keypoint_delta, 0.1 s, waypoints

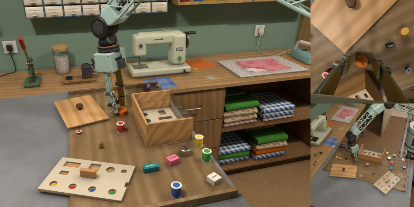R -166 567 1165, 10 99 -4, 40 0 92, 66. Camera 622, 0 44 90, 100 0 0

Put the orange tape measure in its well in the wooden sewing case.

R500507500500500500500500500
